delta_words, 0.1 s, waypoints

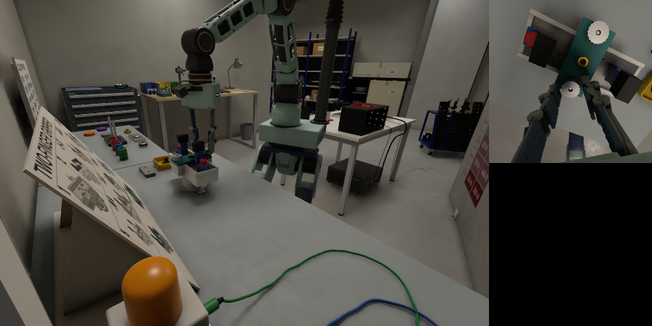R -121 222 663, 0 100 0, -98 0 21, 35. Base. Camera 349, 0 38 92, 100 -1 0

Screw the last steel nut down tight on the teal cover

R right 0 ccw 33 B500500500
